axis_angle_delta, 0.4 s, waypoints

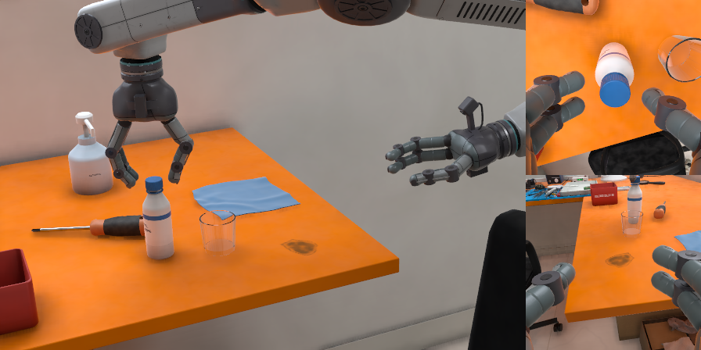R 421 375 108, 11 98 -17, 99 -11 0, 62, tips 0 -40 146, 12 39 147, -12 39 147. L 527 753 135, 0 0 -100, -41 -91 0, 46, tips 0 32 145, 12 -31 147, -12 -31 146. Camera -586 1021 578, 86 -35 -37, -39 -92 -4

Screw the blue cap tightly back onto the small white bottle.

right position: 0.0 0.0 0.0; gripper: 6.2; thumb: 0.0 0.0 0.0; index: 0.0 0.0 0.0; middle: 0.0 0.0 0.0
left position: -1.4 -1.5 6.1; rotation: -0.11 0.94 -0.32 0.1; gripper: 4.6; thumb: 0.0 0.1 0.0; index: 0.0 0.0 0.0; middle: 0.0 0.0 0.0
